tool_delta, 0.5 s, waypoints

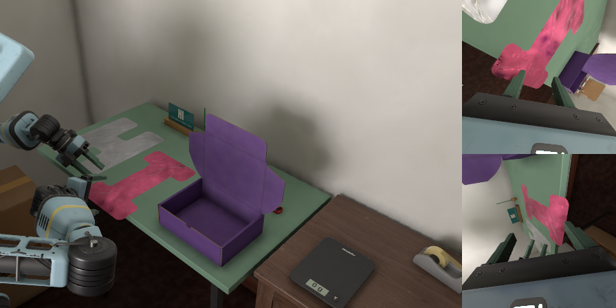R -358 872 1038, 38 50 78, -21 87 -45, 98. L -416 915 1215, 70 70 -9, 69 -71 -13, 54. Base. Camera 1000, 3 56 83, 100 -5 0

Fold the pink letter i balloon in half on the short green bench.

R492537533502515508466 L472466474470499473497
